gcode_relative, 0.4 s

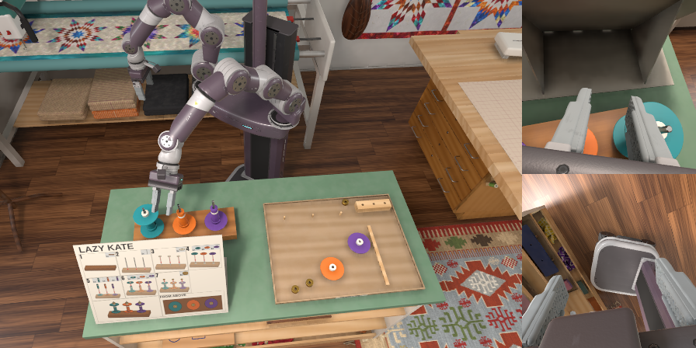R 205 -419 1030, 0 0 -100, -93 -38 0, 94. L 655 55 1066, 68 21 -70, 31 -95 2, 37. Base. Camera 993 588 2021, -53 -28 -80, -50 87 2

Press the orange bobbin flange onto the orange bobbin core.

T2 G91 G1 X-33.0 Y93.6 Z-16.3 A-0.2 B0.1 C6.6 S37.5
